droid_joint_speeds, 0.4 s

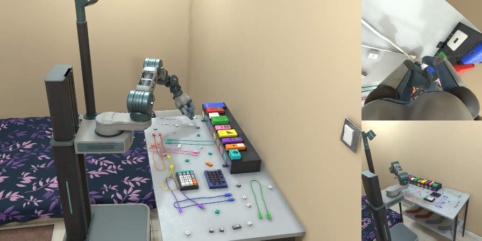R joints 5 -80 60 74 43 39 63, 524 380 59, 50 -15 -85, 81 -25 53, 0, tips 0 21 128, 15 0 161, 0 -19 96, -15 0 161. Torso joints 587. Base. Camera 322 -1707 1115, 6 89 -46, 100 -6 2

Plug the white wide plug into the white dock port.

[-0.05, 0.10, -0.02, -0.18, -0.17, -0.15, -0.62, 1.00, 0.000, 0.000, 0.000, 0.000, 0.000, 0.000, 0.000, 0.000, 0.000, 0.000, 0.000, 0.000, -0.003, 0.000, 0.000, 0.000]
